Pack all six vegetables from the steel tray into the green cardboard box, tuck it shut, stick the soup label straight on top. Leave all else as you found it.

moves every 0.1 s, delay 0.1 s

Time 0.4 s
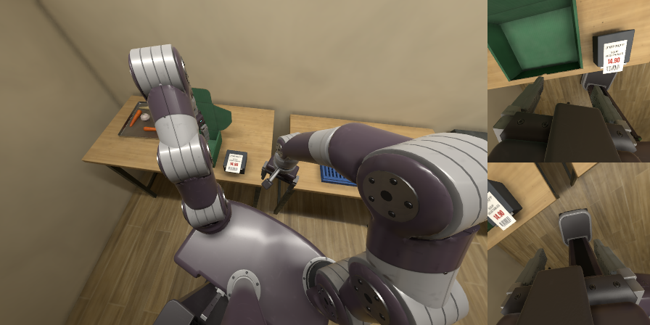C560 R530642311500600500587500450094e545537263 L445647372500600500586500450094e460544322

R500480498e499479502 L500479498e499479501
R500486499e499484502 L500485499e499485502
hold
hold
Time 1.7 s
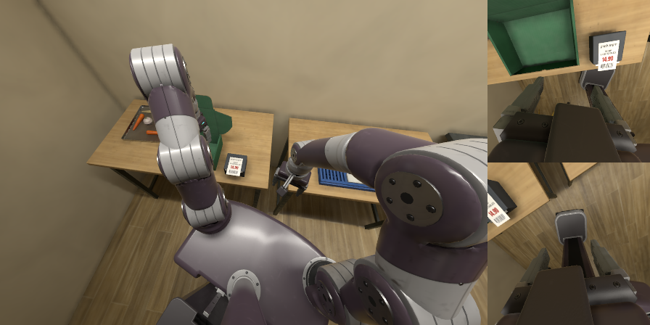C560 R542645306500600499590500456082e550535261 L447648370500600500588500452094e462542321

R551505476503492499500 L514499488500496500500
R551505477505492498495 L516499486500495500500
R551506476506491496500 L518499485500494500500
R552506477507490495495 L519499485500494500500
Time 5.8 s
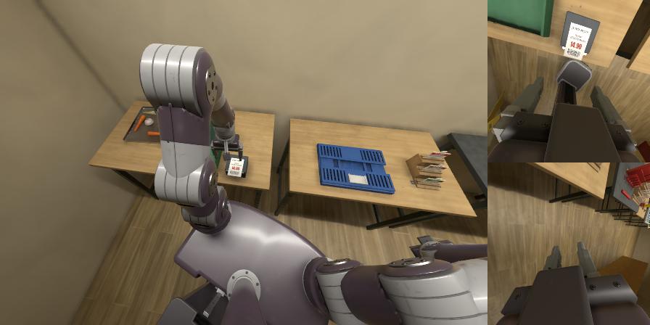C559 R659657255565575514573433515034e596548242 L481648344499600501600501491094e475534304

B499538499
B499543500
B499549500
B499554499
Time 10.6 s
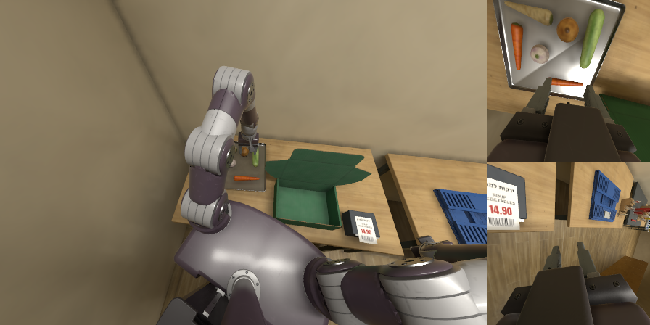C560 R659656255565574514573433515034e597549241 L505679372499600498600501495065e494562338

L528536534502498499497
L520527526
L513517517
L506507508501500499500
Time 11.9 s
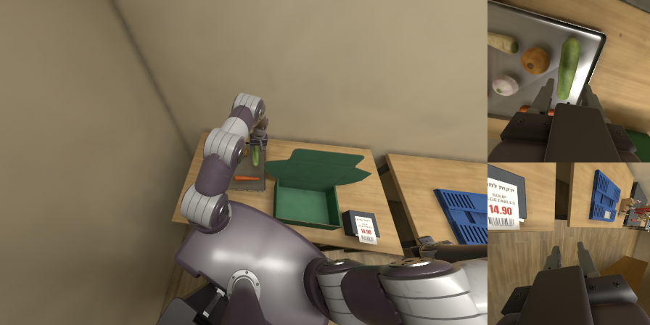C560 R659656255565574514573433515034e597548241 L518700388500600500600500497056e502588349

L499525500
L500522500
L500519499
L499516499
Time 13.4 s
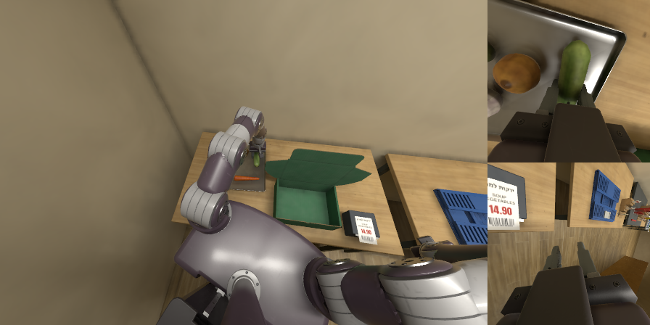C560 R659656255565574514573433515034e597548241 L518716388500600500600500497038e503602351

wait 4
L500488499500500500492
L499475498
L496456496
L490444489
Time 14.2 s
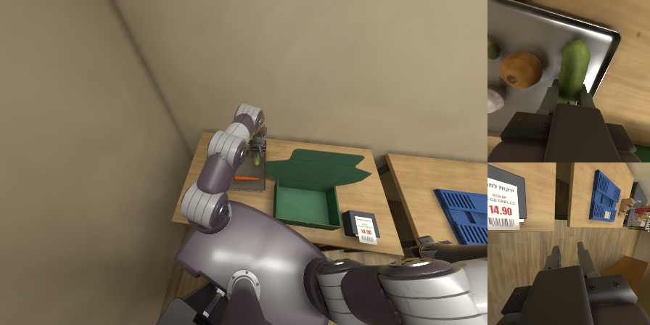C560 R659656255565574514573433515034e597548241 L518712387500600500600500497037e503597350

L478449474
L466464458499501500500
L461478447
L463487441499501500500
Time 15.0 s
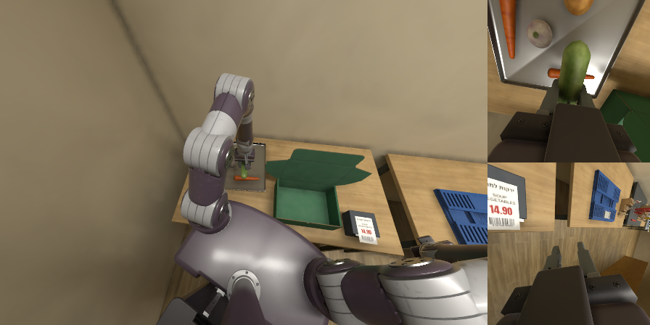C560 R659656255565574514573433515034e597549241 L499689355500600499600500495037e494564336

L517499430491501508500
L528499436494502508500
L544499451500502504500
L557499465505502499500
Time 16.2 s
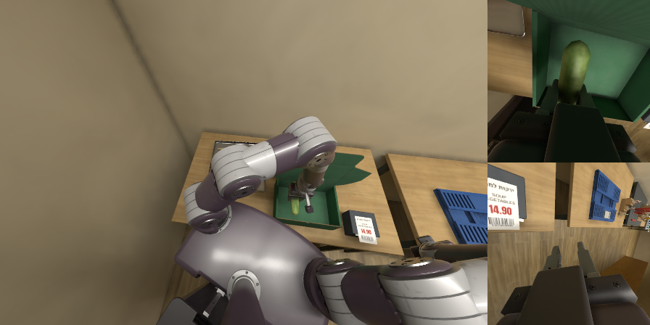C560 R659656255565574514573433515034e597549242 L562688310499600500599501488037e533568300

L572497491498502487500
L567497491499502488500
L552498493499501492500
L534498495
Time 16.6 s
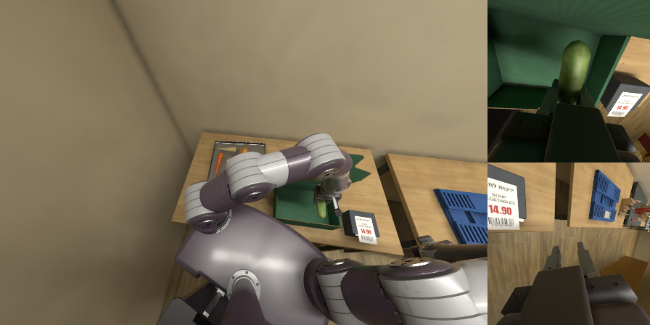C560 R658656255565574514573433515034e596548242 L592688306514599498598486486037e541577297

L517498497500500498500
hold
hold
hold
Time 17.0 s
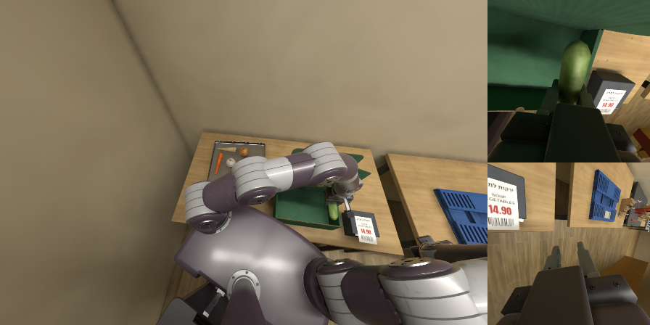C559 R658656255565574514573433515034e596548242 L601688305517599498598483486037e543581295

L499509500
L500522500
L501537501
L501546501
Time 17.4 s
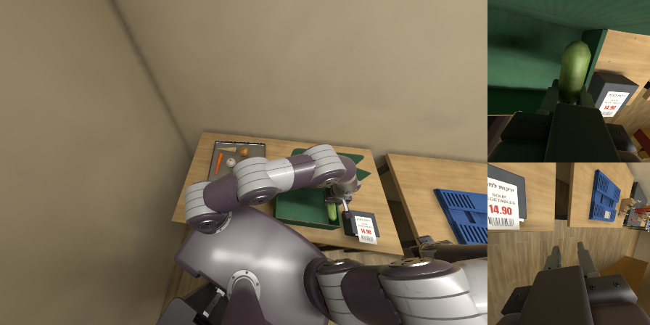C559 R659656255565574514573433515034e596548242 L601693305517599497598483486037e545585296

L500544501
L499534501
L499524500
L499519500500501499510
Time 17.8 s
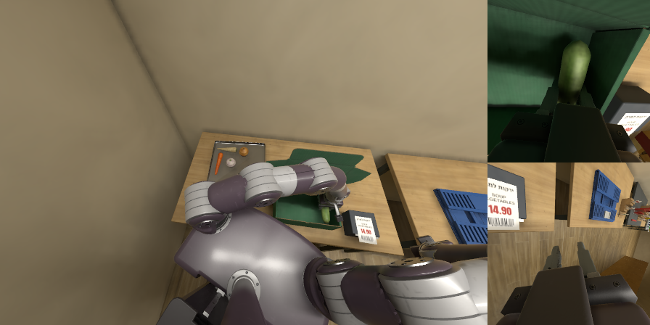C560 R658656255565574514573433515034e596548242 L602710305517599497598483486037e547601296

L499510500500501499509
L498503500500500500500
hold
hold
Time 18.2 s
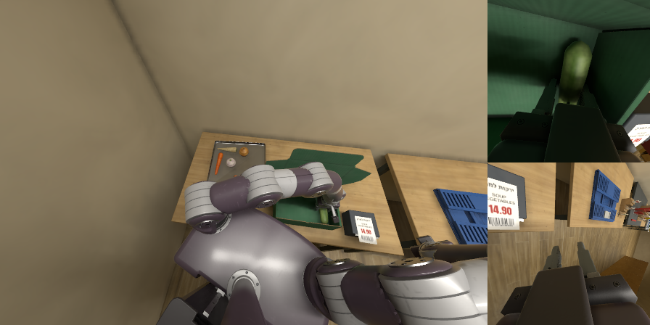C559 R658656255565574514573433515034e596548242 L602716306517598497597483485046e548606297

hold
hold
L498489499
L498476499
L499456500
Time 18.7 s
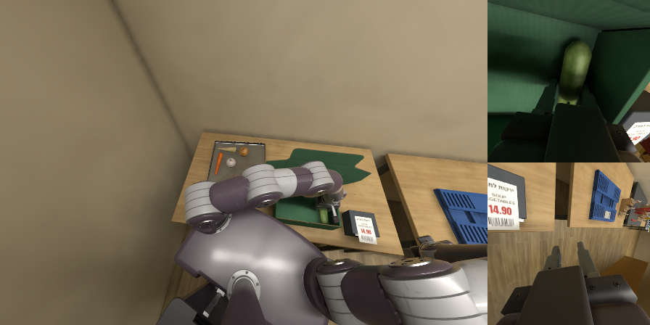C560 R658656255565574514573433515034e596548242 L601714306517599497597483485046e547604297

L496443500
L480444503501504500500
L459457506501508502500
L441476509502513507500
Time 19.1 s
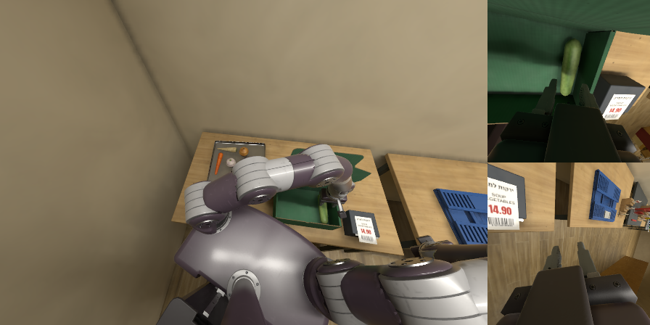C559 R658657255565575514573433515034e596548242 L599694306518598498597482483046e544585297

L430492510503516512503
L426500511504517512500
L427501511503518510500
L427501511502518506500
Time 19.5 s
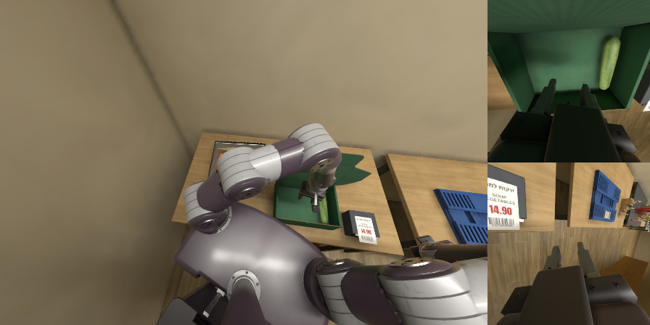C560 R659656255565575514573433515034e596548242 L568689311504600499591496460049e535571300

Re499500500 L427501511500517503500e480484517
L427501510498517505500
L427500510495518508503
L427501511492518508500
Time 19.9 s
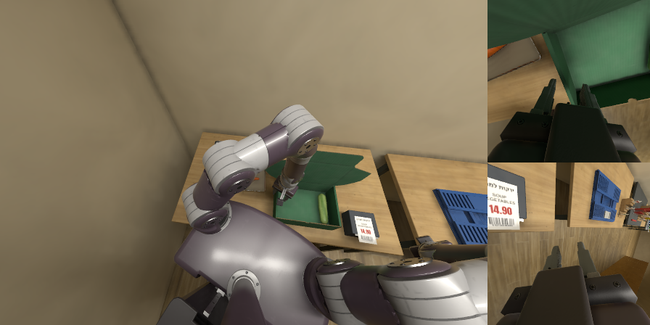C559 R659657255565574514573433515034e596549242 L539690315497600498578501438050e526565307

L428500513491517507500
L433500522492517503500
L439500533493517498500
L451501547498517495500
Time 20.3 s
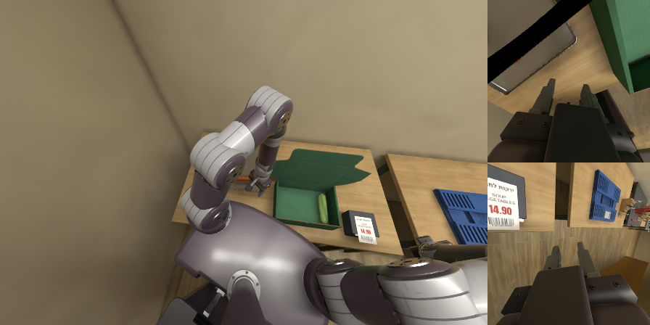C559 R659657255565575514573433515034e596549242 L510690323490599487560496420052e513563321

L462501558504517493503
L471501566509518493500
L477501569511518494500
L479502570508518497500
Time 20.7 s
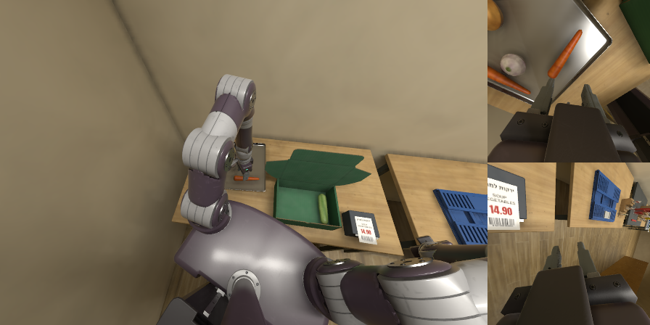C560 R659657255565574514573433515034e597549241 L496690347499600494538495408055e494564335

L479504570505517499500
L478507569502517499500
L478509568501517499500
L478510566501517500500
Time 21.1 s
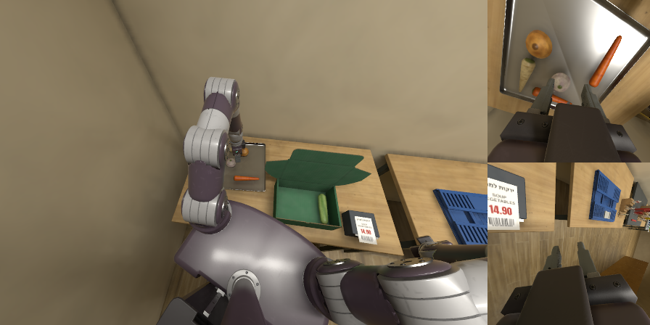C560 R659657255565574514573433515034e597549241 L488693376501600498514498401055e484571345

L478510562502517501500
L483508548503513501500
L489505531503508501500
L494502516502504501500
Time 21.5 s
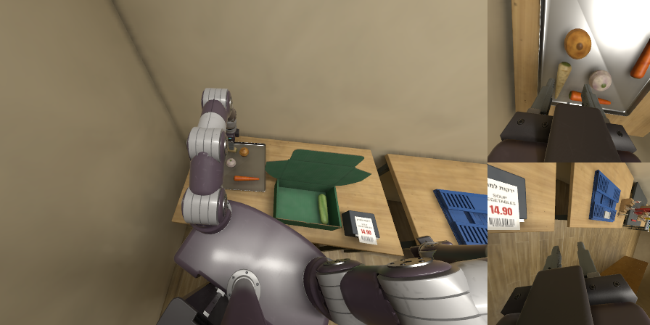C560 R659657255565574514573433515034e597549241 L480697398501600499494499400055e478585353

hold
hold
hold
hold
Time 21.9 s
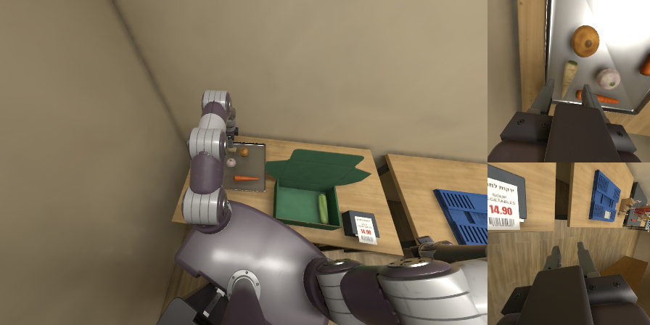C560 R659657255565574514573433515034e597549241 L479697401500600500491500400055e477588355

hold
L500499500
hold
hold
L500500499
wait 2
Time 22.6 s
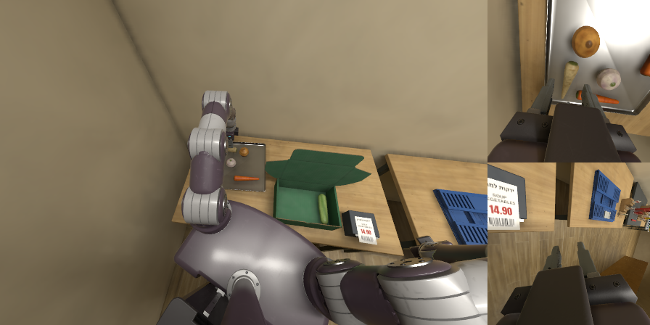C560 R659657255565574514573433515034e597549241 L479698401500600500491500400055e477588355

L502505499500501500500
L505512498500502500500
L508522496500504500500
L509529496500504500500
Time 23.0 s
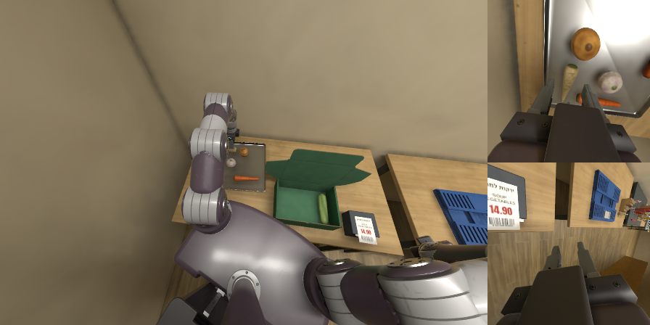C560 R659657255565574514573433515034e597549241 L481701401500600500489500401055e478590355

L507531497
L503529498501501500500
L500523498
L500517499
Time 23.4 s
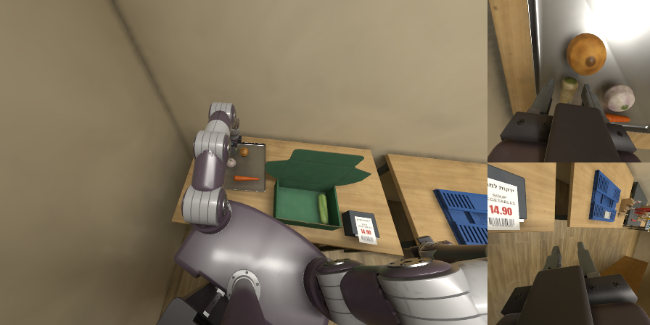C560 R659657255565574514573433515034e597549241 L483713400499600500486499401055e480601357

L500509500
hold
hold
L499498499500500499472
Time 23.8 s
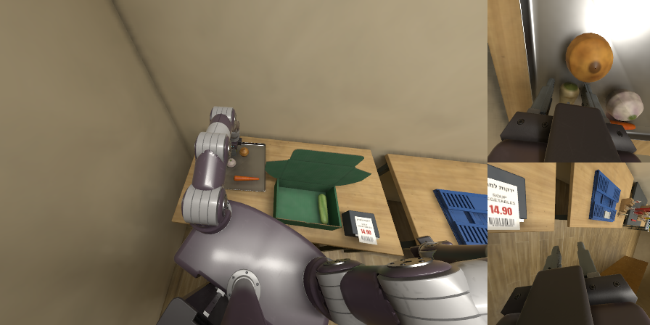C560 R659657255565574514573433515034e597549241 L484718400500600500486500401055e480605357

hold
L499499499500500500500
hold
L500499499
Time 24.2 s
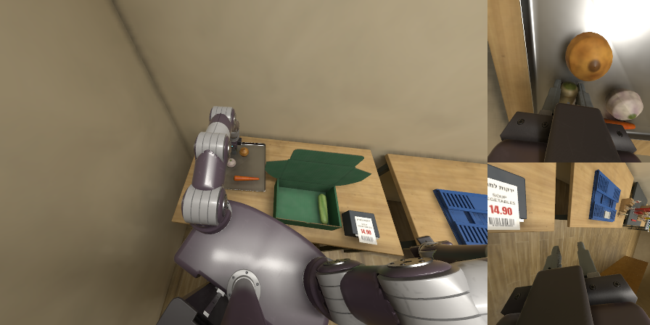C560 R659657255565574514573433515034e597549241 L483718400500600500486500401031e480605357

L500499499500500500493
L500499499500500500504
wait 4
L500489499500500500492
L500477499
L500459496
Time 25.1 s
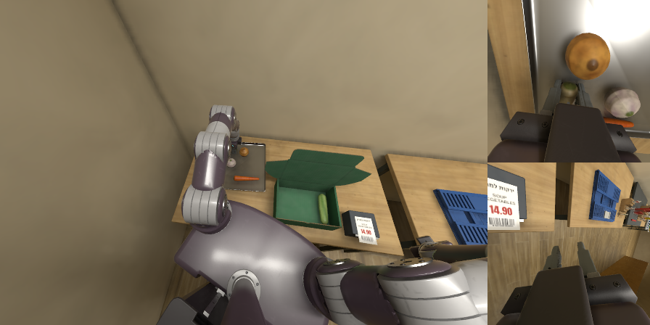C560 R659657255565574514573433515034e597549241 L484715399500600500486500401031e480604357

L502448488500499500500
L508453469500493500500
L514467450499487500500
L517482439499483500500
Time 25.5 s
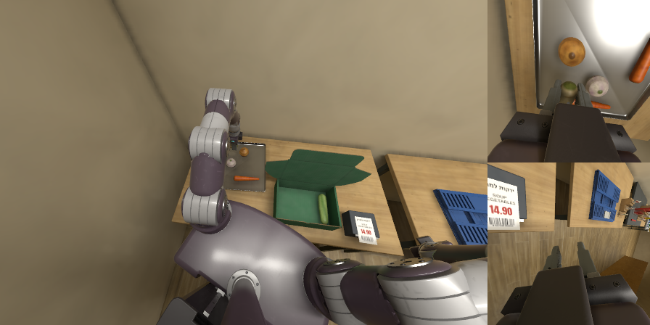C560 R659657255565574514573433515034e597549241 L486697391500600501493501400030e481584352

L518491434499481500500
L518496433498481500500
L518496432497481500500
L518496431494481502500
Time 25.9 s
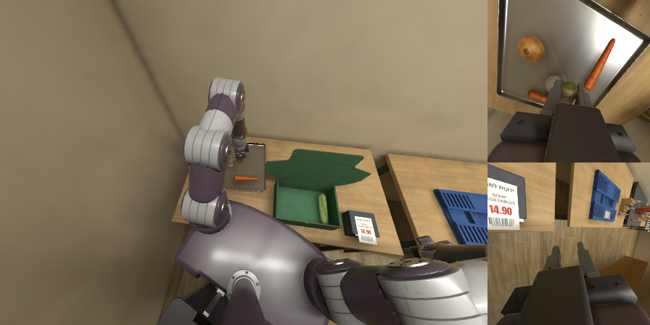C560 R659657255565574514573433515034e597549241 L494693365499600501519501402030e487571343

L518496430491481504500
L520496432491481506500
L524496434492481508500
L532496440496481508500
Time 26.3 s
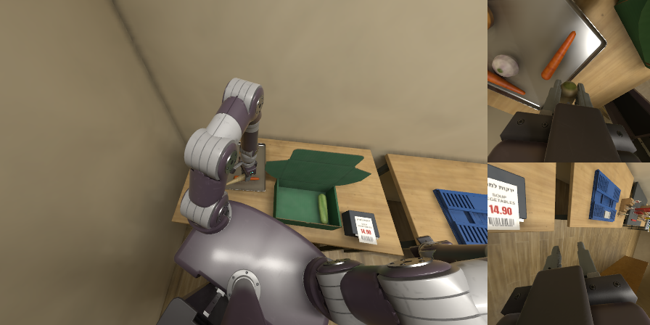C560 R659657255565574514573433515034e597549241 L502691337494599490546494411030e498566333

L542496450501481506500
L552497463506481502500
L560498475508481498500
L566498488508481493500
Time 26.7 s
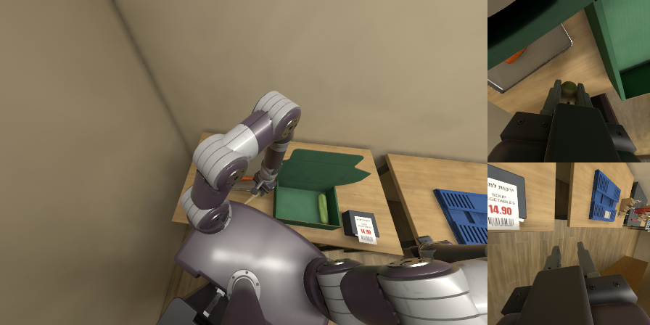C559 R659657255565574514573433515034e596549242 L521690319489599493569502427030e517564318

L569499496507481490500
L570499500505481492500
L569499500502481496500
L569498500500481498500
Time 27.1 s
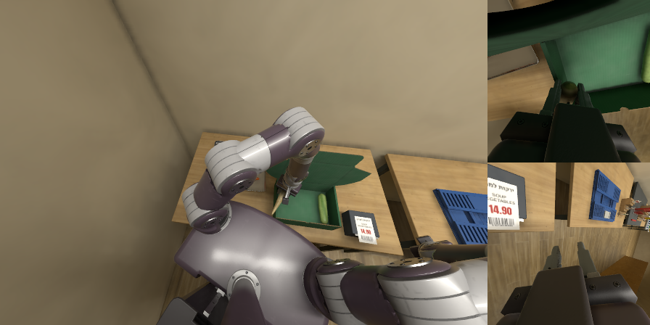C559 R659657255565574514573433515034e596549242 L547690317498600500584501446030e528566307

L569498500500481499500
L567498501500481499500
L562498501500482498500
L547499500500487498500
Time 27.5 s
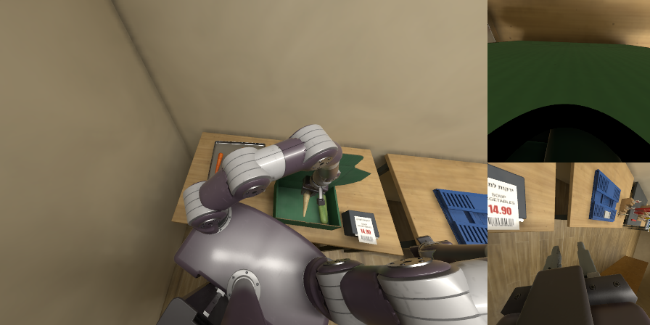C559 R659657255565574514573433515034e596549242 L575690318499600500596501471030e537575303

L530499499500492499500
L514499500500495499500
L504498500500498499500
L499499499
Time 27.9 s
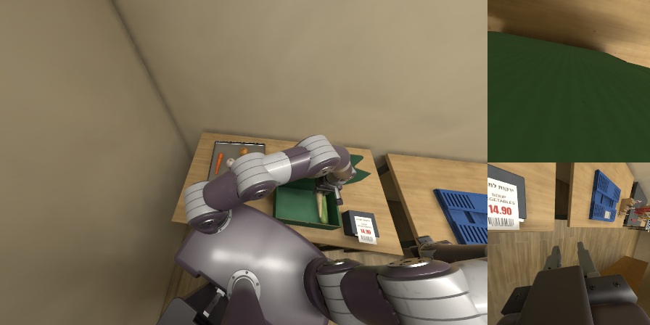C560 R658657255565574514573433515034e596549242 L590690318500600500599500485030e542583302

L499499499
L499501499
L499510500
L499522500
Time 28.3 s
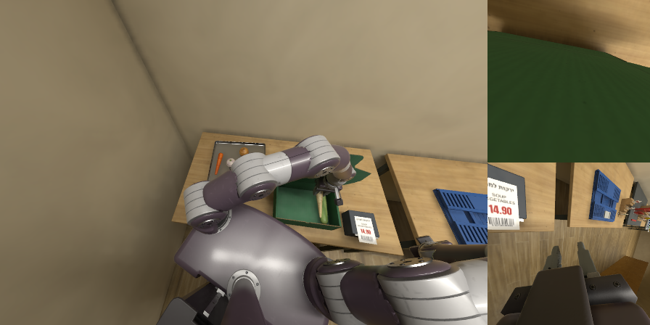C560 R658657255565574514573433515034e596549242 L590690318500600500599500485030e542583302

L499537499
L499547499
L499544499
L499534499500499499500
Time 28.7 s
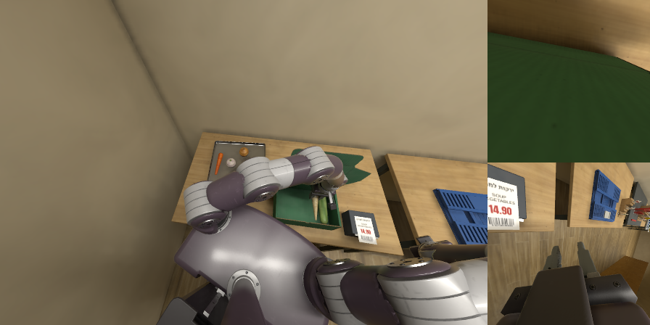C560 R658657255565574514573433515034e596549242 L590707318499600500599501485030e545595303

L499525499
L499519500500500499510
L499509500500500499509
hold
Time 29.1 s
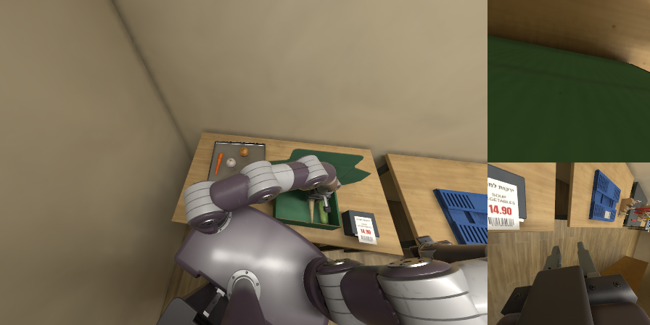C560 R658657255565574514573433515034e596549242 L590717318500600500599500486040e546607303

hold
hold
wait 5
L498489500
L498476500
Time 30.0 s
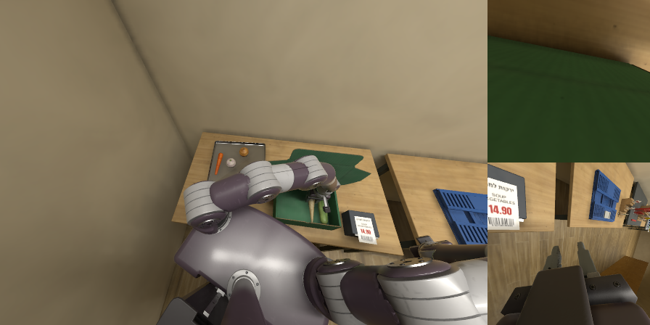C560 R658657255565574514573433515034e596549242 L590718317500600500599500486039e546607303

L499457499
L496444499
L482442499
L465452499500500501503
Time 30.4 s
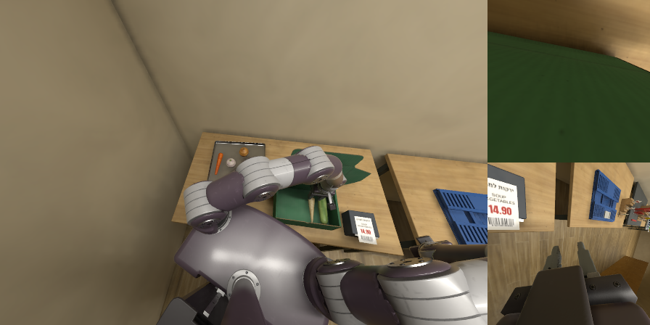C560 R658657255565574514573433515034e596549241 L590705317501600500599499486039e544592303

L447473499
L434491500
L428499499
L428501499
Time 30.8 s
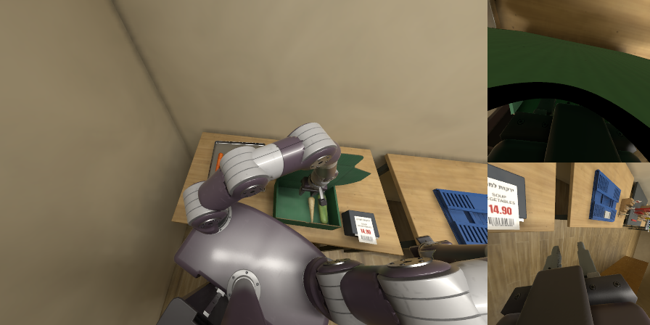C559 R658657255565574514573433515034e596549242 L574689317501600500599499486042e535572304

L428501498499500503500
L427501498498500505504
L426501500495500508500
L426501503492500510500
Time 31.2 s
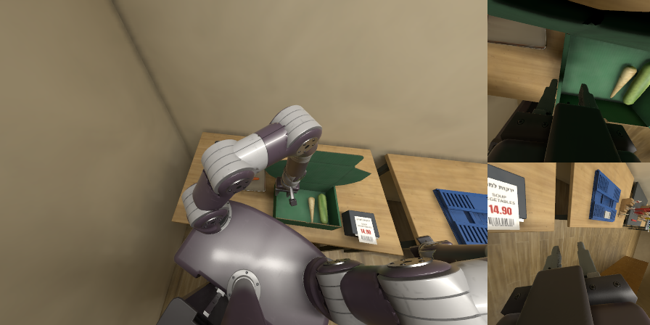C559 R659657255565575514573433515034e596549242 L541689317498600499599501486047e524565308

L428502509491500509500
L431503517491500505500
Re499500500 L436504527493500501500e457505547
L442505537496499497504
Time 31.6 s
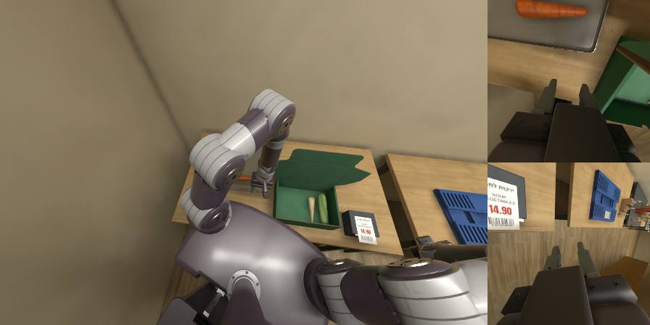C559 R659657255565575514573433515034e596549242 L512690321489598486598509485046e512564322

L449506545501499495500
L454506552505500494504
L458506556508500496500
L459506558510500497500
